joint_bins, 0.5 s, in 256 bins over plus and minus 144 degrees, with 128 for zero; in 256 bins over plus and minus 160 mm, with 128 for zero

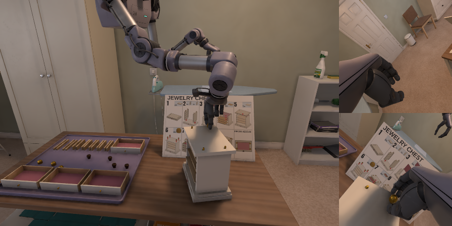R joints 34 15 54 46 -103 -111, 503 -321 1029, 1 -1 -100, -27 96 -1, 25, tips 15 27 124, 22 67 125, 5 67 126, -11 40 66, -27 37 59. L joints -3 8 129 5 -83 -1, 447 299 1191, 11 7 -99, -99 8 -10, 25, tips 15 -27 124, 22 -67 125, 5 -66 125, -13 -67 122, -32 -68 110. Torso joints 734. Base. Camera 575 -1016 1329, -30 89 -35, 95 31 -2

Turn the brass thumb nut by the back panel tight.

137 125 111 116 126 107 66 128 128 128 128 128 128 128 128 128 128 128 128 128 128 128 128 128 128 128 128 128 66 128 128 128 128 128 128 128 128 128 128 128 128 128 128 128 128 128 128 128
